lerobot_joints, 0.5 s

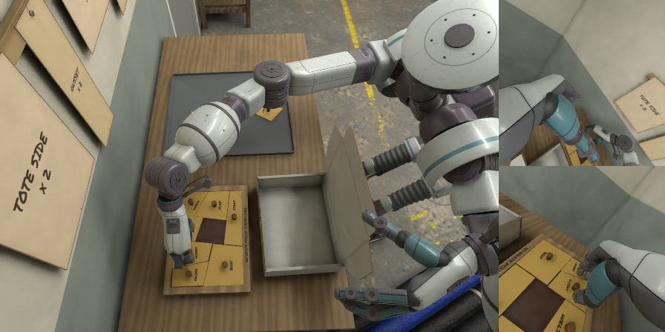R joints 128 -1 -82 44 108 -66 -38, 909 246 933, 1 1 -100, 18 98 1, 34, tips 22 30 154, 33 85 155, 10 85 155. L joints 62 75 33 133 74 -89 118, 564 425 1284, 73 -60 -33, -59 -79 15, 119, tips 21 14 152, 30 -130 154, 6 -130 154. Torso joints 277. Base. Camera 769 520 1834, -8 -49 -87, -98 19 -1
{"right_j1.pos": 128.4, "right_j2.pos": -1.5, "right_j3.pos": -82.4, "right_j4.pos": 44.5, "right_j5.pos": 107.7, "right_j6.pos": -65.8, "right_j7.pos": -37.5, "right_grip.pos": 29, "right_thumb_x.pos": 21.7, "right_thumb_y.pos": 30.4, "right_thumb_z.pos": 153.6, "right_index_x.pos": 33.5, "right_index_y.pos": 85.3, "right_index_z.pos": 154.5, "right_middle_x.pos": 9.6, "right_middle_y.pos": 85.3, "right_middle_z.pos": 154.8, "left_j1.pos": 61.9, "left_j2.pos": 74.6, "left_j3.pos": 33.2, "left_j4.pos": 132.6, "left_j5.pos": 74.3, "left_j6.pos": -89.3, "left_j7.pos": 118.0, "left_grip.pos": 100, "left_thumb_x.pos": 21.4, "left_thumb_y.pos": 13.5, "left_thumb_z.pos": 151.9, "left_index_x.pos": 29.9, "left_index_y.pos": -129.6, "left_index_z.pos": 153.6, "left_middle_x.pos": 5.8, "left_middle_y.pos": -130.1, "left_middle_z.pos": 154.5, "t1.pos": 276.5, "forward.pos": 0.0, "left.pos": 0.0, "turn_left.pos": 0.0}

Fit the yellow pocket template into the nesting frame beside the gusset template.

{"right_j1.pos": 131.6, "right_j2.pos": 17.9, "right_j3.pos": -84.0, "right_j4.pos": 78.2, "right_j5.pos": 98.5, "right_j6.pos": -52.0, "right_j7.pos": -27.9, "right_grip.pos": 29, "right_thumb_x.pos": 21.9, "right_thumb_y.pos": 31.2, "right_thumb_z.pos": 153.1, "right_index_x.pos": 33.2, "right_index_y.pos": 85.2, "right_index_z.pos": 154.6, "right_middle_x.pos": 8.6, "right_middle_y.pos": 85.3, "right_middle_z.pos": 154.8, "left_j1.pos": 61.9, "left_j2.pos": 74.5, "left_j3.pos": 33.2, "left_j4.pos": 132.7, "left_j5.pos": 74.2, "left_j6.pos": -89.4, "left_j7.pos": 118.0, "left_grip.pos": 100, "left_thumb_x.pos": 21.3, "left_thumb_y.pos": 13.5, "left_thumb_z.pos": 151.9, "left_index_x.pos": 29.9, "left_index_y.pos": -129.6, "left_index_z.pos": 153.6, "left_middle_x.pos": 5.8, "left_middle_y.pos": -130.1, "left_middle_z.pos": 154.5, "t1.pos": 277.6, "forward.pos": 0.1, "left.pos": 0.1, "turn_left.pos": 0.0}
